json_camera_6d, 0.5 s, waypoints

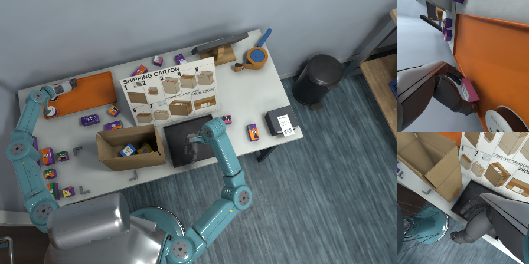R -36 102 1270, -22 86 46, -36 -51 78, 53, tips 15 13 124, 21 81 125, 4 81 125. L -674 -242 1538, -23 -38 90, -93 34 -10, 63, tips 15 -4 125, 21 -82 125, 4 -82 125. Base. Camera 2226, -1 -30 -96
{"right": {"position": [-0.036, 0.102, 1.270], "rotation": [-0.907, -0.003, -0.421, -0.362, -0.506, 0.783], "gripper": 0.053, "thumb": [0.015, 0.013, 0.124], "index": [0.021, 0.081, 0.125], "middle": [0.004, 0.081, 0.125]}, "left": {"position": [-0.674, -0.242, 1.538], "rotation": [0.269, 0.861, 0.431, -0.935, 0.342, -0.099], "gripper": 0.063, "thumb": [0.015, -0.004, 0.125], "index": [0.021, -0.082, 0.125], "middle": [0.004, -0.082, 0.125]}, "base": [0.000, 0.000, 0.000]}

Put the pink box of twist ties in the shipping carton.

{"right": {"position": [-0.035, 0.102, 1.270], "rotation": [-0.907, -0.003, -0.421, -0.362, -0.507, 0.783], "gripper": 0.053, "thumb": [0.015, 0.013, 0.124], "index": [0.021, 0.081, 0.125], "middle": [0.004, 0.081, 0.125]}, "left": {"position": [-0.570, -0.205, 1.389], "rotation": [-0.057, 0.972, 0.227, -0.973, -0.003, -0.231], "gripper": 0.048, "thumb": [0.016, -0.015, 0.125], "index": [0.021, -0.075, 0.124], "middle": [0.004, -0.078, 0.124]}, "base": [0.000, 0.000, 0.000]}
